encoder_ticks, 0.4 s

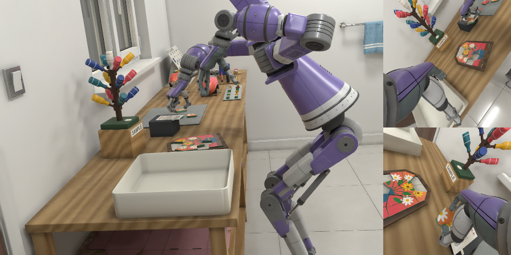R joints 123 24 -94 105 69 -62 41, 501 59 116, -7 -8 -99, 69 71 -11, 26, tips 16 19 107, 16 75 107, 6 45 62, -10 43 56. L joints 101 134 -43 134 116 -80 -4, 231 413 285, -27 19 -94, -94 16 30, 96, tips 15 12 123, 21 -106 124, 4 -106 125, -12 -107 122. Torso joints 319. Base. Camera -87 1833 560, 28 -92 -27, -96 -26 -11
3450,2317,979,3243,2831,1346,2517,26,16,19,107,16,75,107,6,45,62,-10,43,56,3195,3567,1558,3577,3367,1143,2008,96,15,12,123,21,-106,124,4,-106,125,-12,-107,122,319,0,0,2048

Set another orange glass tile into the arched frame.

3403,2046,957,3072,2692,1256,2805,11,16,28,104,17,65,104,6,44,63,-10,43,56,3196,3567,1557,3577,3368,1143,2008,96,15,12,123,21,-106,124,4,-106,125,-12,-107,122,320,0,0,2048
